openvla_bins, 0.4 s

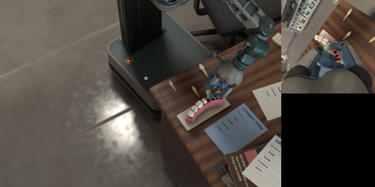R 275 -10 1836, -54 60 60, 75 2 66, 0, tips 0 22 128, 17 0 160, 0 -18 96, -17 0 160. Base. Camera 1737, -3 -48 -88

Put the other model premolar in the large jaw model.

131 132 131 128 128 128 0 128 128 128 128 128 128 128 128 128 128 128 128 128 128 128
